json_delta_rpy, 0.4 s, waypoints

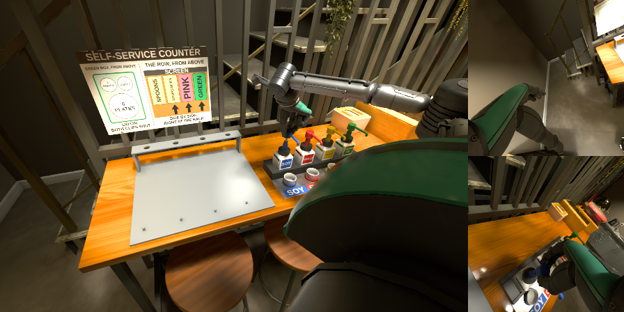R 362 -619 187, 3 0 -100, -5 -100 0, 20, tips 15 28 124, 24 63 126, 5 63 125, -10 43 56, -22 42 51. L 326 375 537, 0 0 -100, -100 0 0, 96, tips 15 12 123, 21 -106 124, 4 -106 125, -13 -107 122, -28 -104 102. Base. Head -45 36. Camera 67 -62 524, 57 -57 -59, -71 -71 1

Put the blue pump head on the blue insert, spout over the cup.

{"right": {"position": {"x": -0.2, "y": -1.6, "z": -6.0}, "rotation": {"roll": 0.1, "pitch": 0.9, "yaw": 0.5}, "grip": 0.05, "thumb": {"thumb_x": 2.3, "thumb_y": 20.3, "thumb_z": -6.2}, "index": {"index_x": -2.0, "index_y": -12.0, "index_z": -4.0}, "middle": {"middle_x": 0.0, "middle_y": -7.8, "middle_z": -3.0}, "ring": {"ring_x": -0.1, "ring_y": 0.2, "ring_z": -0.4}, "little": {"little_x": 0.6, "little_y": -0.7, "little_z": 0.3}}, "left": {"position": {"x": -0.1, "y": 0.1, "z": 0.0}}, "base": {"forward": 0.0, "left": 0.1, "turn_left": 0.0}}
